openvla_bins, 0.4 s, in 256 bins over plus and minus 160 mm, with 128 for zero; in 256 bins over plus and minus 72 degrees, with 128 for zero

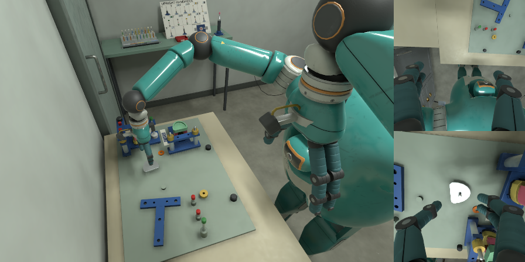R -186 85 850, 3 75 66, -43 -59 68, 67, tips 0 -43 145, 12 41 147, -12 42 147. L 162 60 383, 2 75 66, -30 -63 72, 126, tips 0 75 145, 12 -74 147, -12 -74 147. Base. Camera 707, -2 -75 -66

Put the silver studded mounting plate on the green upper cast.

128 136 135 128 128 128 137 128 128 128 128 128 128 128 128 128 128 128 128 128 128 128 255 128 128 128 128 128 128 128 128 128 128 128 128
